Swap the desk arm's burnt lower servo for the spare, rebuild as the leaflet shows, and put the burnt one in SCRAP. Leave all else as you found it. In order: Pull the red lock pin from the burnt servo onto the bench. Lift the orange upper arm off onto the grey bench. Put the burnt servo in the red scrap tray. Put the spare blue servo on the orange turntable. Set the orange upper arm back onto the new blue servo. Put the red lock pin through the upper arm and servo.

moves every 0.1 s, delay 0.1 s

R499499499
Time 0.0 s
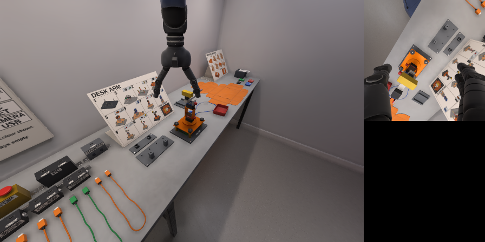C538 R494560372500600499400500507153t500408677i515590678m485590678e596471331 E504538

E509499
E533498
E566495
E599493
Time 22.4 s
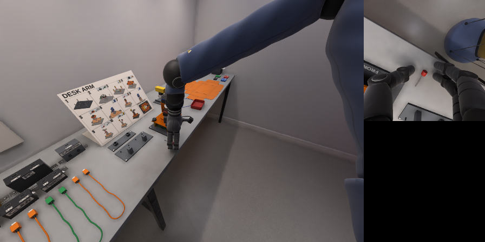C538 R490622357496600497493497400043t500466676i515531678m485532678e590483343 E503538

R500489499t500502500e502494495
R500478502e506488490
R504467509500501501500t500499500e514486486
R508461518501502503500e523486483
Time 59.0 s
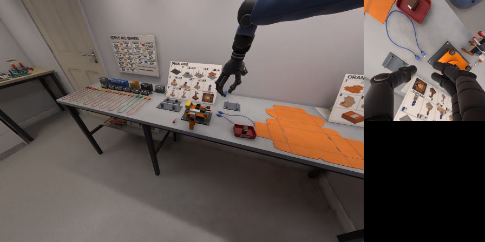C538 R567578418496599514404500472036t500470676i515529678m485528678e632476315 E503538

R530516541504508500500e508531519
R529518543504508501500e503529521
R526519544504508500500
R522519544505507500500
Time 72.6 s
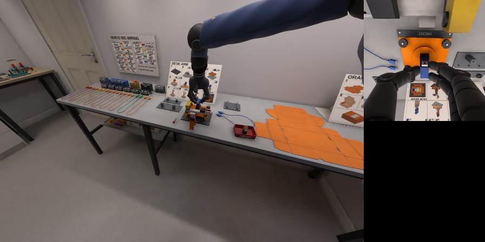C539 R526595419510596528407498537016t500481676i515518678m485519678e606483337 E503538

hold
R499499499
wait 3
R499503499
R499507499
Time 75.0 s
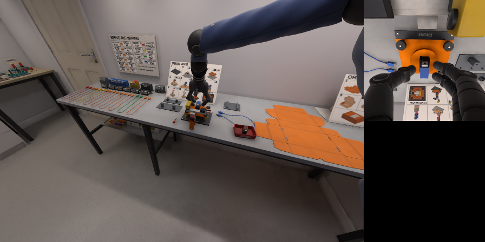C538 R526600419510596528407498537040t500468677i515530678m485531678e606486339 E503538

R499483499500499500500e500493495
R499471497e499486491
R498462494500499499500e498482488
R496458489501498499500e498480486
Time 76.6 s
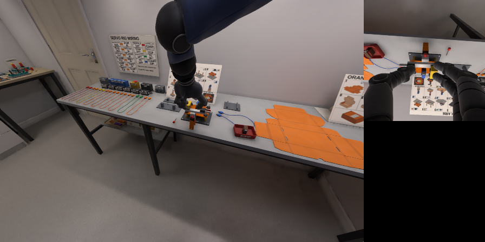C538 R512579376517586549406500533042t500467677i515531678m485532678e587451316 E503538

R498543496511500496500e443509520
R499533498509500497500e445504510
R500523497506500498500e457502504
R500513498504500499500e474503504
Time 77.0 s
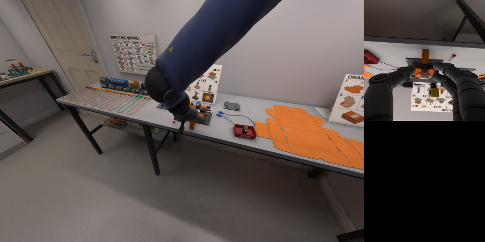C538 R511599373522574564406500533042t500467677i515531678m485532678e562454323 E503538

R500507499502500499500
R499504500
hold
hold
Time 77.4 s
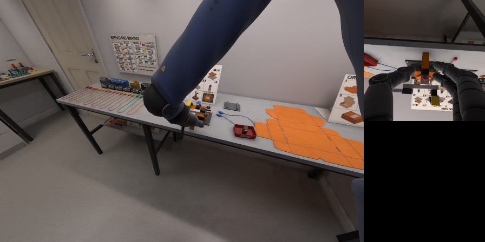C538 R511604373523571567406500533042t500467677i515531678m485532678e554455325 E503538

hold
R502501506
R504504514500499500500
R505506519
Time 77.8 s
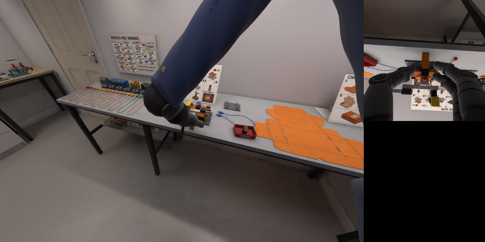C538 R511604374523571567406500533042t500467677i515531678m485532678e555456326 E503538

R504505521501499500500
R504505520e512510510
R505504519501498500500e512509508
R504503516e512507507
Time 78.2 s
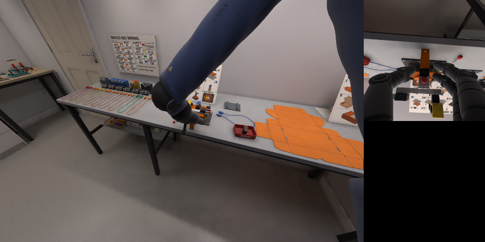C538 R514607383523571567405500532042t500467677i515531678m485532678e560460330 E503538

R503503511500499500500e509507506
R501501507e507506504
R500500504
hold
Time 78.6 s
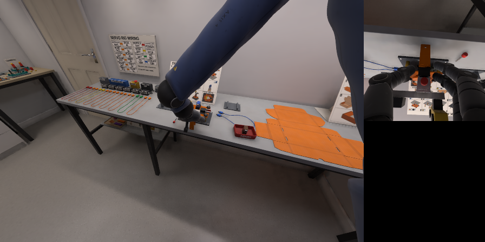C538 R515609389522571567405500531042t500467677i515531678m485532678e563462331 E503538

hold
hold
R500497500
R500497500500500499500
R500497500
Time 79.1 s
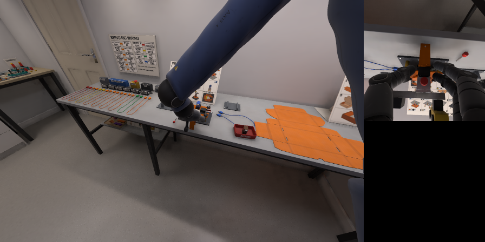C538 R515609389521571567405500531042t500467677i515531678m485532678e564462332 E503538

R499498499
hold
hold
Rt500504500i500495500m500496500
Rt500505500m500495500
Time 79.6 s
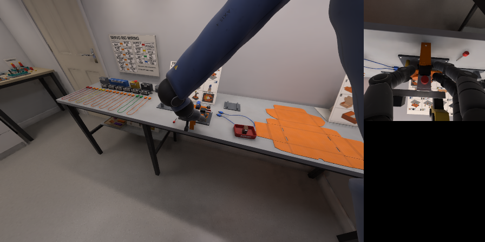C538 R516608390522571567405501531042t500467677i515531678m485532678e564462331 E503538

Rt500505500i500495500
Rt500505500i500495500m500495500
Rt500505500i500495500m500495500
Rt500505500i500495500m500495500
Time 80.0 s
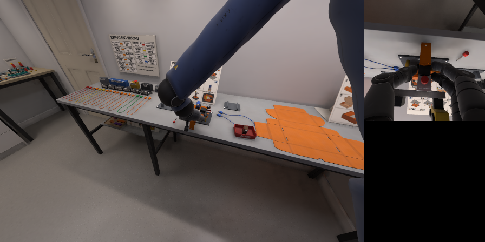C538 R516608390522571567405501531031t500473677i515526678m485527678e564462331 E503538

Rt500505500i500495500m500495500
Rt500500501i500499500m500495500
Rt500502499i500498499m500499499
Rt500505498i500496498m500497499
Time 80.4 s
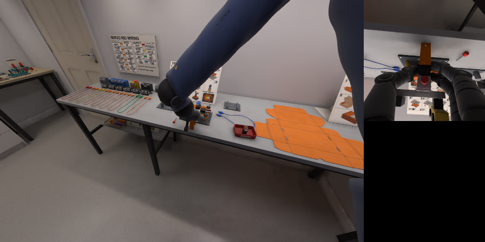C538 R516608389522571567405501531024t500476677i515522679m485522678e564462331 E503538

Rt500509497i500494498m500496498
Rt500508497m500495498
Rt500508497i500493498m500494498
hold
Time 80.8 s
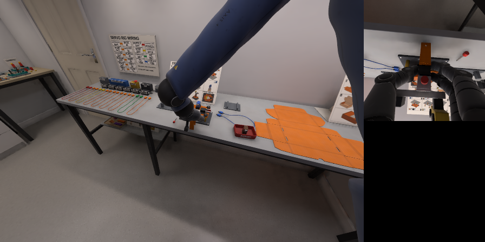C538 R516608390522571567405501531022t500477676i515522678m485522678e564462331 E503538

hold
R499495499
R499492499
R499490499
R499490499
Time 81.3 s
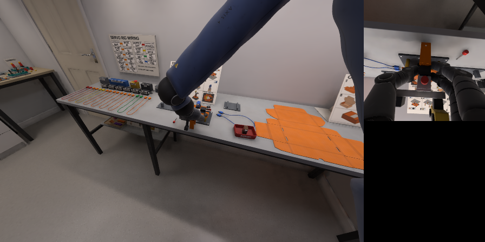C538 R516607389522571567405501531022t500477676i515522678m485522678e565461331 E503538

R499490499
R499490499
R499490499
R499491499
